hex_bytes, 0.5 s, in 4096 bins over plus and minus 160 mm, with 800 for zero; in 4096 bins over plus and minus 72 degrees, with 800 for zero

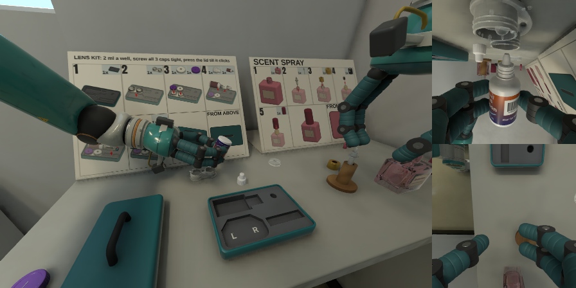R 228 86 181, 0 100 -1, -30 1 95, 32, tips 0 -25 145, 12 24 147, -12 24 147. L 3 150 283, 96 27 11, -11 0 99, 26, tips 0 22 145, 12 -21 146, -12 -21 146. Base. Head -14 26. Camera 216, 0 44 90, 100 0 0

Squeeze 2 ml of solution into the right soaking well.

800800800800800800BEA800800800800800800800800800800800800800800800E94800800800800800800800800800800800800800800
